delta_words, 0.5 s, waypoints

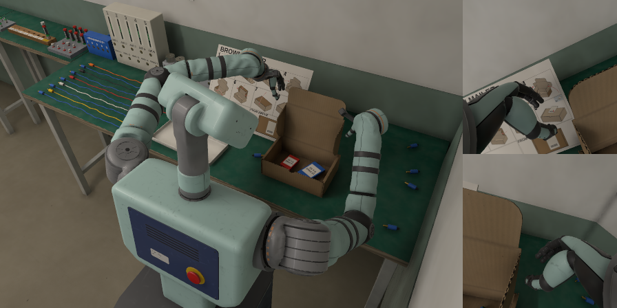R 354 848 960, -33 87 37, 74 0 67, 36, tips 12 16 104, 17 64 105, 3 65 105. L 128 800 1131, 33 93 -13, -38 0 -92, 46, tips 13 -10 104, 18 -68 106, 3 -68 105. Base. Camera 1037, -4 70 72, 100 5 0

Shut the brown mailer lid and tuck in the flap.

R left 6 down 8 near 13 tipaway 3 ccw 1 tipleft 4 close 14t501508500i501491500m500491500 L right 3 up 15 away 2 tipaway 3 cw 2 open 10t500505500i500495500m500495500 B500500500
